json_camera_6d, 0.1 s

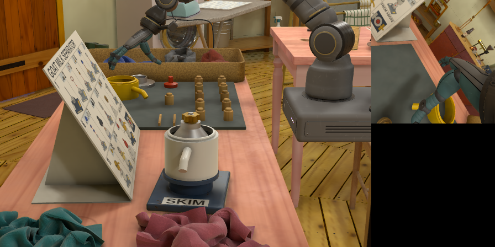R -143 -159 1786, 3 95 31, -94 13 -31, 81, tips 13 -31 89, 17 110 90, 3 111 91. Base. Camera 1343, 0 -95 -31
{"arm": {"position": [-0.143, -0.159, 1.786], "rotation": [0.334, 0.282, -0.899, -0.942, 0.135, -0.308], "gripper": 0.081, "thumb": [0.013, -0.031, 0.089], "index": [0.017, 0.110, 0.090], "middle": [0.003, 0.111, 0.091]}, "base": [0.000, 0.000, 0.000]}

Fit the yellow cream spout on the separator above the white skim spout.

{"arm": {"position": [-0.172, -0.168, 1.859], "rotation": [0.294, 0.292, -0.910, -0.955, 0.119, -0.270], "gripper": 0.081, "thumb": [0.013, -0.031, 0.089], "index": [0.017, 0.110, 0.090], "middle": [0.003, 0.111, 0.091]}, "base": [0.000, 0.000, 0.000]}
